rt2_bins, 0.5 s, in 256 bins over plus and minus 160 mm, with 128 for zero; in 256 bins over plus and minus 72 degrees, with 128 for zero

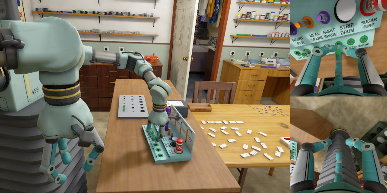R 391 -323 302, 1 0 -100, -95 -32 -1, 43, tips 0 -29 147, 26 15 147, -25 15 146. L 523 187 58, 0 0 -100, 61 -79 0, 9, tips 0 12 146, 11 -6 146, -11 -6 146. Base. Camera 579 -617 592, -14 92 -37, 98 17 4

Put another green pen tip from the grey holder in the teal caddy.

0 128 128 128 128 128 128 178 128 128 128 128 128 128 128 128 128 127 126 119 131 127 128 255 128 128 128 127 128 127 128 128 128 128 128 128
